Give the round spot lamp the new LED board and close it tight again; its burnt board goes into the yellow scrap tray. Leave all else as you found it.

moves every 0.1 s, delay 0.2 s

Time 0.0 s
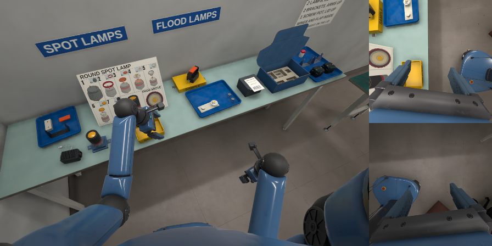C555 R573688315507597523588483544094e546652227 L474674363537589527520521404094e448648272

hold
L499501499502507503500
L498502498505518508500
L497504496509529512500
L495506495511539515500
L494506494511545517500
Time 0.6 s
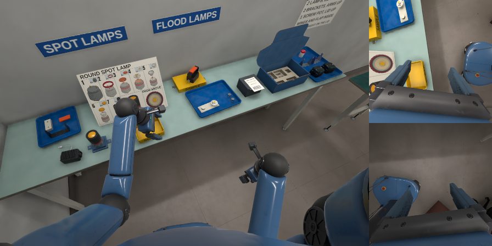C555 R573688315507597523588483544094e546652228 L473674363534590526500527404094e448648273

L494506494511547517500
L494506494510548516500
L494506494509549516500
L494506495508549515500
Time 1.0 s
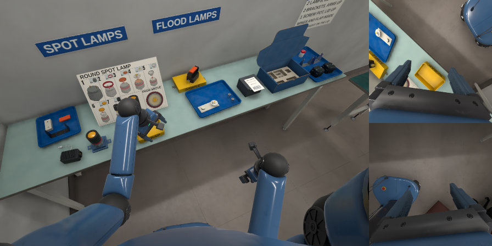C555 R573688315507597523588483544094e546652228 L471677360527594520434534433094e449648273

L494506494507549514500
L494506494506549513500
L494507494505549512500
L494506494503550512500
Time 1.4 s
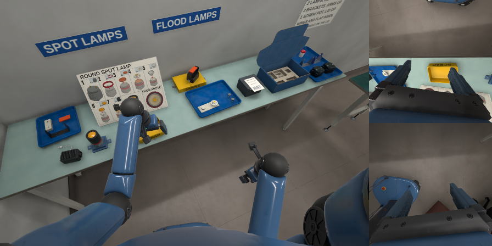C555 R573688315507597523588483544094e546652227 L468680358519597514402519502094e450647274

L494506494502550511500
L494506494501550510500
L494506494500551509500
L495505495500550508500
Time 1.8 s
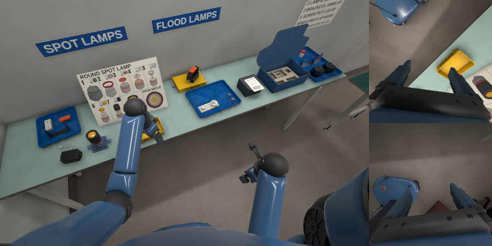C555 R573688315507597523588483544094e546652227 L465683355510599508429502570094e450647275

L495505494499548507500
L495505495498539505500
L497503497498527503500
L498501499499515502500
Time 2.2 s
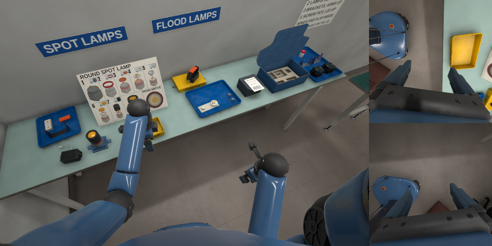C555 R572688315507597523588483544094e546652227 L463685353502600502494498600094e451647275

L499500499500506501500
hold
hold
hold
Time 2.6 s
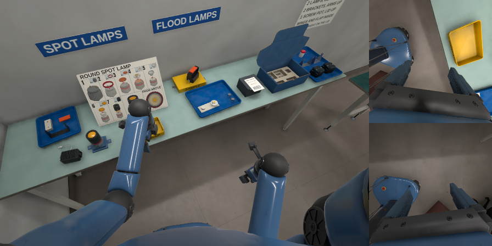C555 R573688315507597523588484544094e546652227 L462686352500600500514500599094e452647275

B502500502
B506501507
L500500501 B512502515
B517503522
B523503529
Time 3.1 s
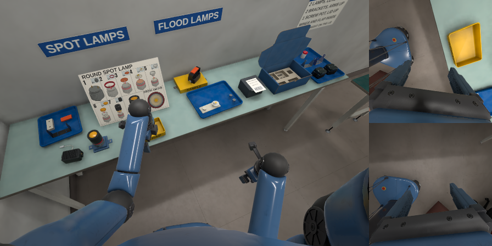C555 R572688315507597523588484544094e546652228 L462686353500600501514499599094e452647276

B528504534
B531505539
B533506542
B535506545
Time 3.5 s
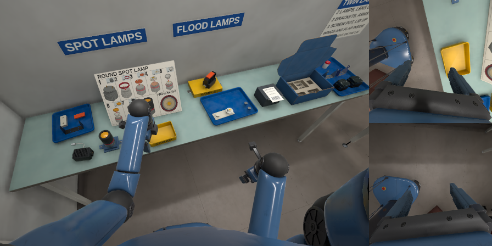C555 R572688315507597523588484544094e546652225 L462686352500600501514499599094e453647274

B537506547
B537507548
B536507546
B535506544
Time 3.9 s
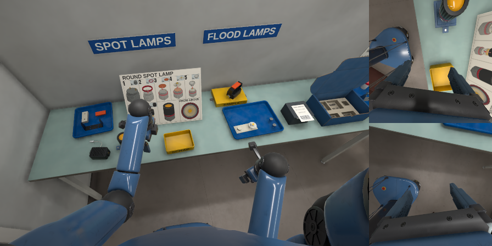C555 R572688315507597523588484544094e546652225 L462686352500600501514499599094e453647274

B532505540
B528504536
B524504531
B520503525
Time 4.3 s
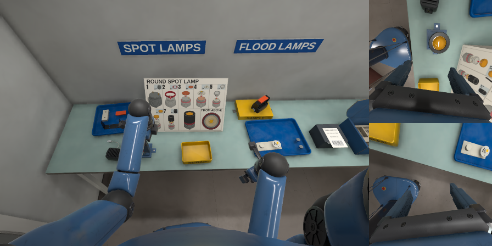C555 R573688314507597522588484544094e547651225 L462686352500600500514500599094e453647274

B514502518
B508501511
hold
hold
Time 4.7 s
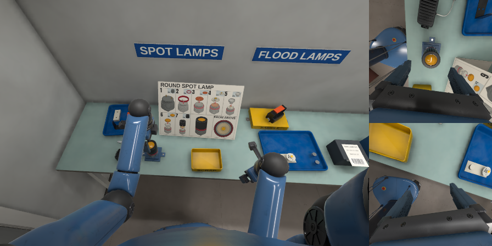C555 R573688314507597522588483544094e547651226 L463686352500600500514500599094e452647274

hold
hold
hold
hold
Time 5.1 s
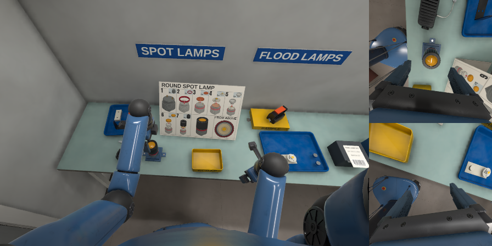C555 R572688315507597523588483544094e546652228 L462686353500600501514499599094e451647276

hold
hold
hold
hold
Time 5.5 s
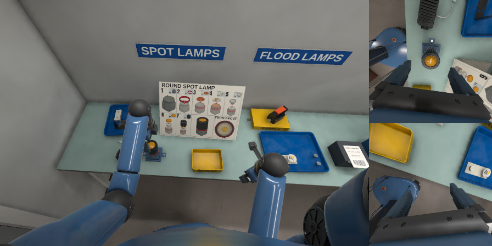C555 R573688315507597522588484544094e546651227 L462686352500600500514500599094e452647275

hold
hold
hold
hold
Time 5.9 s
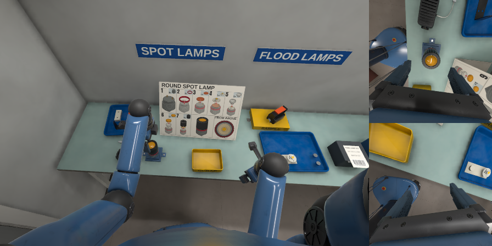C555 R572688315507597523588483544094e546652228 L462686352500600501514499599094e451647275

L500503500500514500478
L500506500500529500500
L500509500500542500500
L500512501500551500500
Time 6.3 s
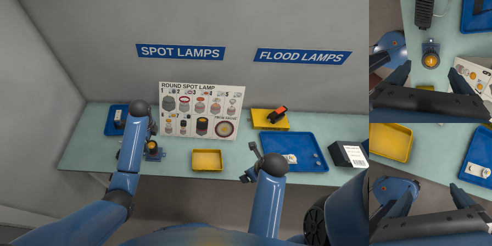C555 R573688315507597523588483544094e546652228 L462687352500600500528500596094e452647275

L500513501500554500500
L500513501500553500500
L500514500500546500500
L500517500500536500500
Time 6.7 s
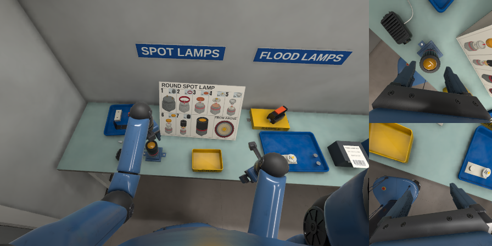C555 R573688315507597523588483544094e546652227 L462692353500600500586500550072e451647275

L500523500500520500500
L500526500
L500522500
L500516500501500500460
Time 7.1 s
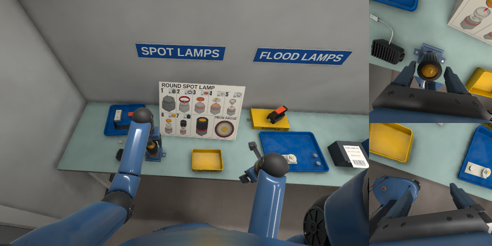C555 R572688315507597523588483544094e546652228 L462701353500600499600500509072e451647275

L500508500501500500460
L500502499500500500460
L500500500500500500460
L500500500500500500460
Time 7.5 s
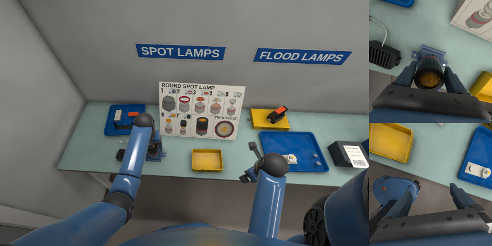C555 R573688315507597523588483544094e546652227 L462707353500600500600500509063e451647274

L500500500500500500490
L500500500500500500490
L500500500500500500490
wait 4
L501500500500494500500
L501500500500487500500
L501500500500478499500
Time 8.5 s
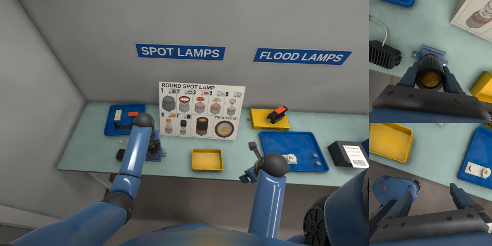C555 R573688315507597523588483544094e546652228 L462707353500600500600500508057e451647274

L501500500500468499500
L501500500500458500500
L501499500500450500500
L501499500500446500500
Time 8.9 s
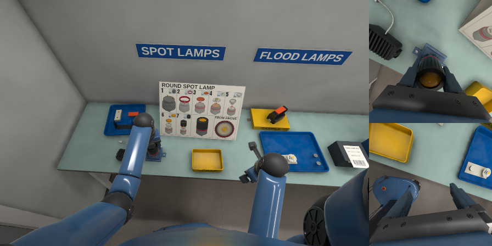C555 R573688315507597523588483544094e546652228 L462707353501600500592500539057e451647274

L501499500500444500500
L501500500500444499500
L501500500500445499500
L501499500500445500500
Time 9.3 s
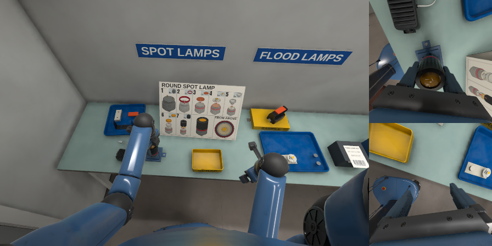C555 R573688315507597523588483544094e546652227 L462707353500600500537500593057e451648273

L501499501500444500500
L501500501500445499500
L501500501500445499500
L501500501501445499500
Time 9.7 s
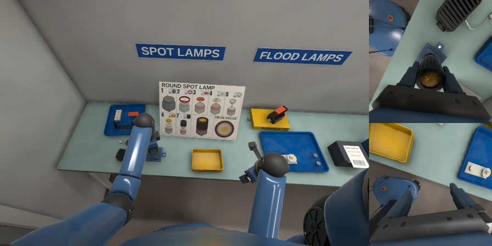C555 R573688315507597523588483544094e546652228 L462707353499600500455499589057e452647274

L501499501501445500500
L501499501500445500500
L501499501500445499500
L501500501501445499500
